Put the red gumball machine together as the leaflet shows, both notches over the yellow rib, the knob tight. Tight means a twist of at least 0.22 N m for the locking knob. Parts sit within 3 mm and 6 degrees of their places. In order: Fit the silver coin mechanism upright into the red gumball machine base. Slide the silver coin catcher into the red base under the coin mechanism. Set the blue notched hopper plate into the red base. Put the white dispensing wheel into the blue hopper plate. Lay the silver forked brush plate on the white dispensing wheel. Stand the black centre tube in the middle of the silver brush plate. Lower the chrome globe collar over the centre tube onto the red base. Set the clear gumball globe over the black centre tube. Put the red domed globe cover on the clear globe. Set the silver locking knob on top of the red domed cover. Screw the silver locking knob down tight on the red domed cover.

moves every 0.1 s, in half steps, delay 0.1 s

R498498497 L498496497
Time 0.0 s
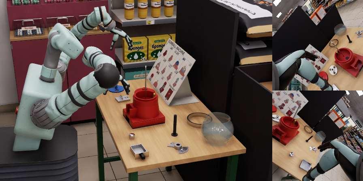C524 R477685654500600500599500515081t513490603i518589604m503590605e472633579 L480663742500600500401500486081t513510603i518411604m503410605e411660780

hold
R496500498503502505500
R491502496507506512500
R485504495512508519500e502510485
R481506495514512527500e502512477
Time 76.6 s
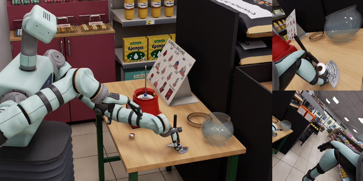C524 R489653535520597511597479508081t513490603i518589604m503590605e399637488 L548751649537593493481500402033t513492604i512430605m505463562e460706663

hold
Lt500495500i501505500
hold
Lt500495500i500505500
Lt500496500i500505500
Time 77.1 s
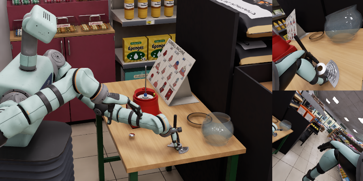C524 R489653535520597511597479508081t513490603i518589604m503590605e399637488 L548751649537593493481500402028t513489604i513433605m505463562e460706663

Lt500496500i500505500
Lt500496500i500505500
Lt500496500i500505500
Lt500496500i500505500
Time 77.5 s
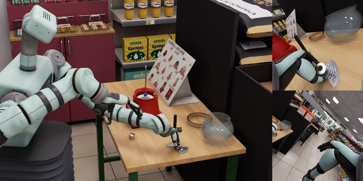C524 R489653535520597511597479508081t513490603i518589604m503590605e399637488 L548751649537593493481500402021t513484604i513439605m505463562e460706663

Lt500499500i500501500
Lt500495499i500505499m500500499
Lt500491498i501509498m500500497
Lt500490498i501510497
L497486502t500489498i501512497m500500497
L497468502500502500500t501489498m500500497
L496444505500512500500i501511498
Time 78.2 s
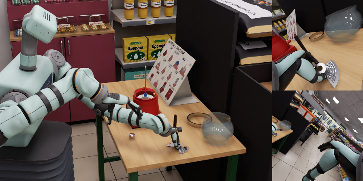C524 R489653535520597511597479508081t513490603i518589604m503590605e399637488 L548750649537593493481500402018t513483604i513441605m505463559e459706663

L495420510502526499500m500500497
L492406521504538500500e492520547
L488402533506546499500e495516569
L483406545505552497500m500500498e494512586
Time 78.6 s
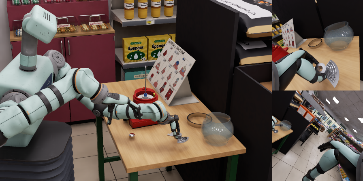C524 R489653535520597511597479508081t513490603i518589604m503590605e399637488 L547734651536593488464501407018t513483604i512441605m505463556e457710669

L481412554507556496500e492506594
L478414560507558496500e491498597
L477416566504558495500m500499498e491488597
L479418569502556496500e494478593
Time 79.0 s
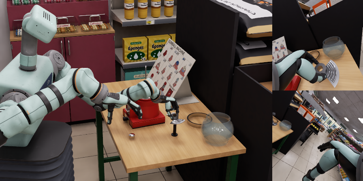C524 R489653535520597511597479508081t513490603i518589604m503590605e399637488 L543715662532592478430507429018t513483604i512442605m505463554e455712689

L481420573502554499500e497468586
L482418577502552499500e500458584
L482418577500548500500e500446584
L482420577499546503500
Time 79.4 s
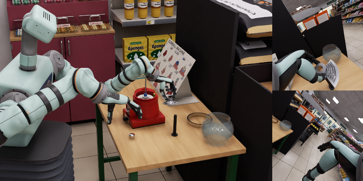C524 R489653535520597511597479508081t513490603i518589604m503590605e399637488 L539700675524592470409510459018t513483604i512442605m505462553e454706708

L480420578500546504500
L474424577500546504500
L468426578498546504500
L459434579499546506500
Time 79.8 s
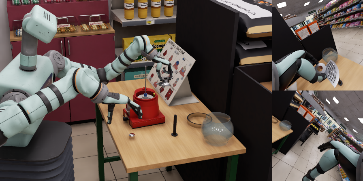C524 R489653535520597511597479508081t513490603i518589604m503590605e399637488 L534682693509593465400508497018t513483604i512442605m505462553e454693722

L449442578500546507500e494440539
L440450574500546507500
L434460571500546507500
L437474562501548506500
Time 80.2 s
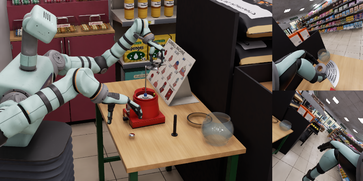C524 R489653536520597511597479508081t513490603i518589604m503590605e399637488 L523670710492593464405504532018t513483604i512442605m505462552e451680732

L451492547501550506500
L470508528501540506500
L486520511500522504500t499489498
L494520501501508502500
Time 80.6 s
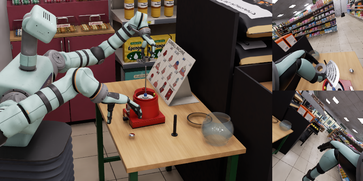C524 R489653536520597511597479508081t513490603i518589604m503590605e399637488 L512669720478593470421501562018t513483604i512442605m505462552e448671738

L497508499
hold
hold
hold
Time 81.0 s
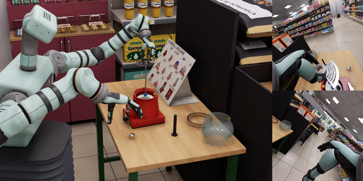C524 R489653536520597511597479508081t513490603i518589604m503590605e399637488 L512672721476593471424500564018t512483604i512441605m505462552e447672738

hold
hold
L498498497
Lt502489498
hold
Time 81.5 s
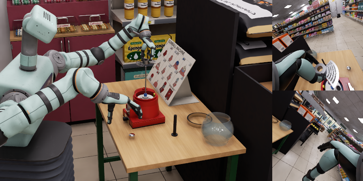C524 R489653536520597511597479508081t513490603i518589604m503590605e399637488 L512672720476593472423500564018t512483604i512441605m505462552e447673738

hold
L499506498496502500500e508510490
L498518497494502501500e508518490
L496526498497500502500e500524493
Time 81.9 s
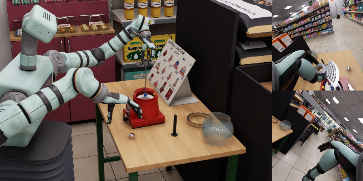C524 R489652536520597511597479508081t513490603i518589604m503590605e399637488 L512673720475592470424501565018t513483604i512442605m505462552e448674737

L497532499
L497550499
L497568499
L497578499
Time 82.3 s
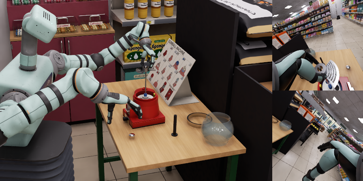C524 R489653536520597511597479508081t513490603i518589604m503590605e399637488 L512684720475592469424501565018t513483604i512442605m505462552e447680736

L499582498e496558474
L499582498e500556469
L497578499e498550471
L497562499
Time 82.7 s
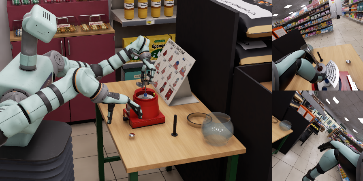C524 R489653536520597511597479508081t513490603i518589604m503590605e399637488 L512702720474591469424501565018t513483604i512442605m505462552e445693731

L497542499
L497520499
L497504499
hold
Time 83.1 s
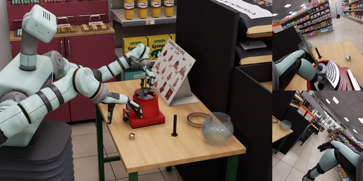C524 R489653536520597511597479508081t513490603i518589604m503590605e399637488 L512711720474592469424501565018t513483604i512442605m505462552e444699728

hold
hold
L499500498500502500500
L500506500500504500500
L498508501499504498500
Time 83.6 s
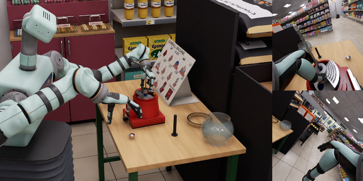C524 R489653536520597511597479508081t513490603i518589604m503590605e399637488 L512712720474592469425501566018t513483604i512442605m505462552e444699728

L497506499
L497506499500502500500
L497506499
L497508499
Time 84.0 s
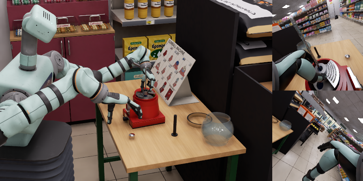C524 R489653536520597511597479508081t513490603i518589604m503590605e399637488 L512714720474591469426501567018t513483604i512442605m505462552e444700727

L498508501
L498506501
L497506499
L497506499
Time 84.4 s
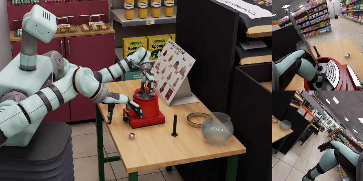C524 R489653536520597511597479508081t513490603i518589604m503590605e399637488 L512716720474591469426501567018t513483604i512442605m505462552e444701726

hold
hold
hold
Lt500494499i501506499
Lt500499500i500501500
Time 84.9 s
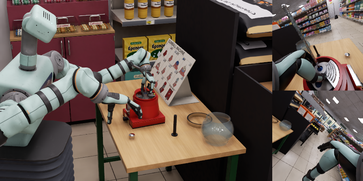C524 R489653536520597511597479508081t513490603i518589604m503590605e399637488 L512717720474592469426501567018t513483604i512442605m505462552e444701726

L498494501t500501500i500499500
L501490502t500502500i500499500
L504474507t500502500i500498500
L508454514500498500500t500503500i500497500e520470506
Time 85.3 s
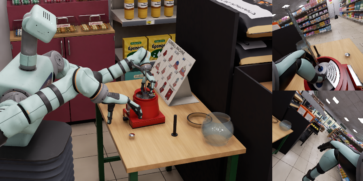C524 R489653536520597511597479508081t513490603i518589604m503590605e399637488 L512716720474591469426501567021t512485604i512440606m505462552e444701726

L516434518500492500500t500507500i500491500m500501503e524460509
L523422519500486500500t500508500i500490500m500501506e523452511
L531412512500474500500t500506500m500501507e524452509
L539408502498464501500m500500506e526456500
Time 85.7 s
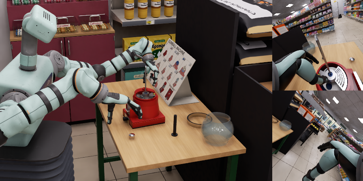C524 R489653536520597511597479508081t513490603i518589604m503590605e399637488 L517702724476591467421501561032t512491605i512431606m505463557e448692729

L548414482497456499500i501499500m500500504
L551430461499448498500
L546460437500446496500
L534488418500444493500m500500501e501552467
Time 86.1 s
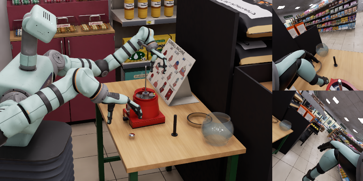C524 R489653536520597511597479508081t513490603i518589604m503590605e399637488 L527687720486591461406501535035t512493604i513429606m505464561e453685728

L520520410502446492500e490572461
L510542409504452491500e483578457
L505560420500456493500e478578453
L503574432497456495500
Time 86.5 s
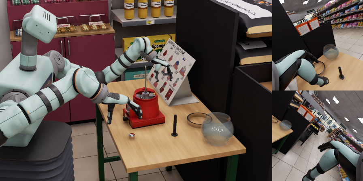C524 R489653535520597511597479508081t513490603i518589604m503590605e399637488 L534692699509592462401506491035t512493604i513429606m505464562e451699720

L504588453493458497500
L506596471491462496500
L511600479489464497500
L515600482490466499500
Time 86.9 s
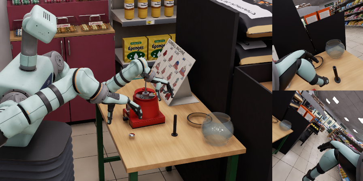C524 R489653535520597511597479508081t513490603i518589604m503590605e399637488 L536712689523589461408507460035t512493604i513429606m505464562e444714710

L518598480493470497500
L520592476496474498500
L519572477497480499500
L516548483499488498500
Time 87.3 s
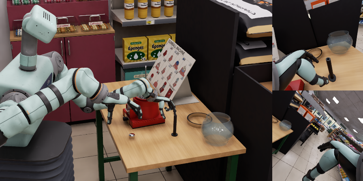C524 R489653535520597511597479508081t513490603i518589604m503590605e399637488 L541732684532587462419505442035t512493604i513429606m505464562e439723700

L507524493
L499506498500498500500
hold
hold
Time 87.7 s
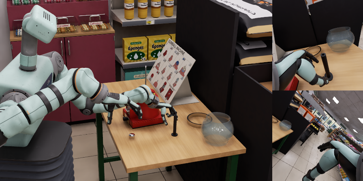C524 R489653535520597511597479508081t513490603i518589604m503590605e399637488 L542737682534586463421505438035t512493604i513429606m505464562e438724697

hold
hold
L499498503
L500498504
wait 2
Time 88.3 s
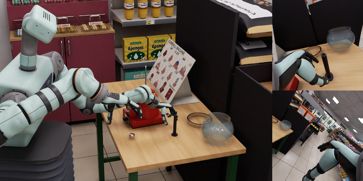C524 R489653535520597511597479508081t513490603i518589604m503590605e399637488 L543738683534587463421505438035t512493604i513429606m505464562e438724697

hold
L502504499t501495500i500504500
L504510495t501489500i500510500
L503512493t501488500i500511500
L504514495t500496500i500503500
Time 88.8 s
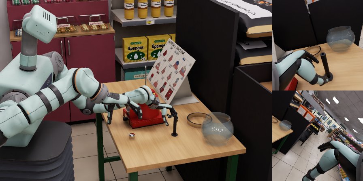C524 R489653535520597511597479508081t513490603i518589604m503590605e399637488 L543739682534587463421505438029t513489605i513433606m505464562e439724697

L506514494i500502500
L506514494t500498500i500502500
L504512495t500497499i500506499
L504514495t500498500i500502500
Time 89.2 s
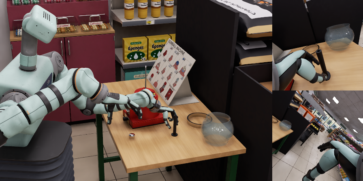C524 R489653535520597511597479508081t513490603i518589604m503590605e399637488 L544742681534587463421505438021t513485605i513438606m505464562e439724696

L505512492t500498500i500503500
L503512493i500499500
hold
L500500500
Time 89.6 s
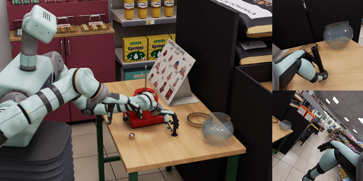C524 R489653535520597511597479508081t513490603i518589604m503590605e399637488 L546746679534587463421505438016t513481604i513442606m505464562e440723695

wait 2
Lt500497500i500502500
Lt500495500i500505500
hold
Lt499496500i499505500
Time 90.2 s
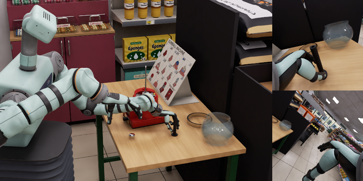C524 R489653535520597511597479508081t513490603i518589604m503590605e399637488 L546747679534587463421505438013t513479604i513442605m505464562e440723694

Lt499496500i500505500
Lt499496500i500505500
Lt500496500i501505500
Lt500495500i501505500
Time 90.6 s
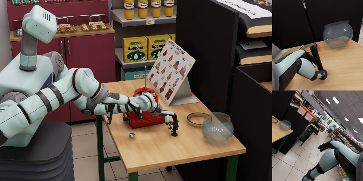C524 R489653535520597511597479508081t513490603i518589604m503590605e399637488 L546747679534587463421505438006t513474605i513448605m505464562e440723694

Lt500497499i500503499
Lt501494498i501507498m500500498
Lt501490496i501511495m500500497
hold
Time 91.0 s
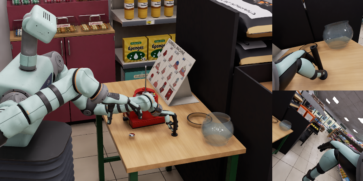C524 R489653535520597511597479508081t513490603i518589604m503590605e399637488 L546747679534587463421505438004t513473605i513450606m505463562e440723694

L498492501t501488496i502511496m500500497
L498476501
L497458502m500500497
L494432509499500498500
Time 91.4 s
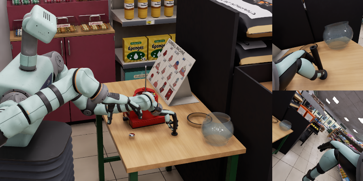C524 R489653535520597511597479508081t513490603i518589604m503590605e399637488 L546745679534587463421505438003t512472604i513451605m505463558e440723694

L490412513498502497500
L485402521495502496500m500500497e510486517
L480400529494502494500
L479398534493504493500
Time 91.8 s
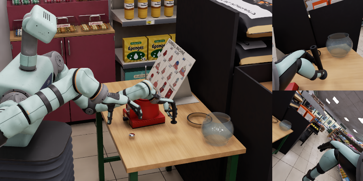C524 R489653535520597511597479508081t513490603i518589604m503590605e399637488 L544728682536585461421506439003t512472604i513451605m506463556e442722696

L476400538493506493500
L477402542494506494500t502489497m500499499
L476402545492504495500
L475404551493506497500
